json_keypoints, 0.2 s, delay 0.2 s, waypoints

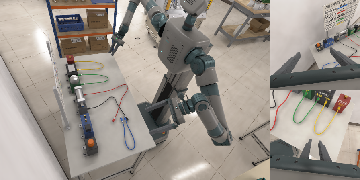R 329 -500 130, 47 12 -87, 25 -97 0, 30. L 494 386 426, 76 -27 -60, -40 -91 -10, 128. Base. Camera 858 659 1153, -40 -50 -76, -88 45 16
{"right": {"points": [272.5, -515.0, 235.0, 322.7, -476.3, 130.2, 335.2, -524.3, 130.2]}, "left": {"points": [403.7, 418.4, 498.0, 464.5, 319.1, 418.5, 524.3, 453.6, 434.1]}, "base": [0.0, 0.0, 0.000]}

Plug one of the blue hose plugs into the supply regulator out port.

{"right": {"points": [272.6, -515.2, 235.0, 322.7, -476.3, 130.2, 335.2, -524.3, 130.1]}, "left": {"points": [404.9, 417.3, 498.6, 465.8, 318.1, 419.0, 525.6, 452.6, 434.9]}, "base": [26.1, 66.9, -0.081]}
